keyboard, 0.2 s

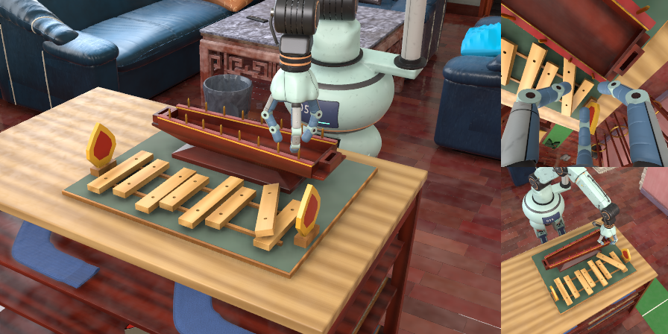R 89 551 1099, 1 100 -2, 88 -2 -47, 47, tips 0 -31 147, 27 16 147, -27 16 147. Base. Camera 711, 0 49 87, 100 -1 0

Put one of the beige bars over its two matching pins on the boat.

> a13 f2 s16 k3 q7 l3 z7
